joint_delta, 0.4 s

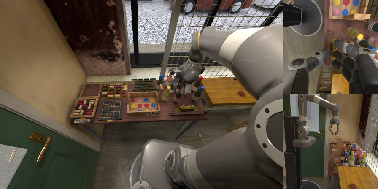R joints 6 -6 8 117 -23 81 -35, 441 12 1194, 0 -1 -100, 98 22 0, 11, tips 0 -18 176, 30 16 178, 0 16 178, -30 16 178. Torso joints 803. Base. Camera 13 171 1664, 59 11 -80, 18 -98 0

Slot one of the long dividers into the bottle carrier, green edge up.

R501500499500501500498501t500499499i500500500m500500500r500500500 B500500510
